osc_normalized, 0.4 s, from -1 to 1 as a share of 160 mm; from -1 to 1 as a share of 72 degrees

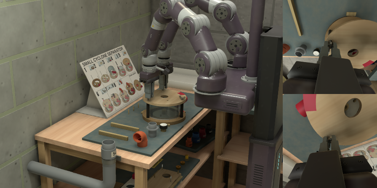R 429 -169 141, 1 0 -100, 28 96 0, 12. L 424 -4 146, 0 -1 -100, -17 -99 1, 13. Base. Camera -494 1801 876, 44 -83 -34, -88 -47 0

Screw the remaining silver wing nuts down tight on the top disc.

[0.003, -0.001, -0.002, 0.000, 0.000, 0.000, 1.00, 0.043, -0.005, 0.054, 0.000, 0.000, 0.000, 0.99, 0.000, 0.000, 0.000]
